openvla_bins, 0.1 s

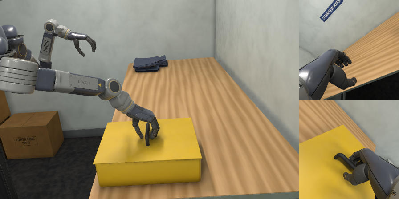R -15 134 1057, 8 92 38, 98 -14 13, 23, tips 15 31 124, 21 71 125, 4 65 125, -12 66 121, -28 68 109. L -344 -267 1551, 41 83 37, -91 41 8, 46, tips 15 -16 124, 21 -77 126, 4 -78 126, -13 -78 121, -28 -80 109. Base. Camera 639, -8 -92 -38

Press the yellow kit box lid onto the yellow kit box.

129 127 128 128 128 128 111 128 126 127 127 129 127 128 128 128 128 128 128 128 128 128 128 128 128 128 128 128 122 128 128 128 128 128 128 128 128 128 128 128 128 128 128 128 128 128 128
